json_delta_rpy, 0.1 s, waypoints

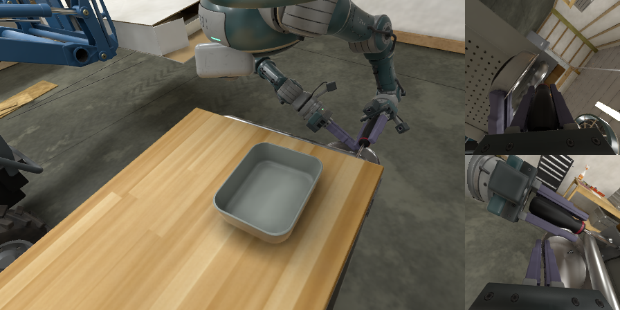R -101 269 843, -28 82 -50, 80 49 35, 5. L -80 312 897, 92 40 0, -26 62 74, 32. Camera 419 609 1395, -30 -66 -69, -84 53 -14

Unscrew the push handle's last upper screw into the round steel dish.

{"right": {"position": {"x": 1.5, "y": 1.1, "z": 0.5}, "rotation": {"roll": -0.2, "pitch": 0.1, "yaw": -0.4}, "grip": 0.01}, "left": {"position": {"x": 3.1, "y": 1.8, "z": -0.2}, "rotation": {"roll": -28.9, "pitch": -12.6, "yaw": 3.3}, "grip": 0.00}}
